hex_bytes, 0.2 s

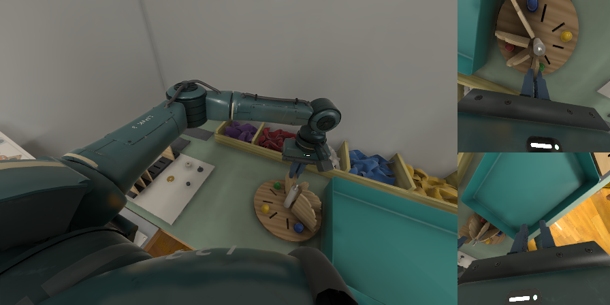R 466 229 59, -1 100 -1, 56 0 -83, 24. L 208 381 309, 0 100 0, -98 0 21, 4. Base. Head 26 43. Camera 1329, 0 68 73, 100 0 0

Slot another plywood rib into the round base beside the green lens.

800800800800800800C788047F181A800800800FEE800800800800800
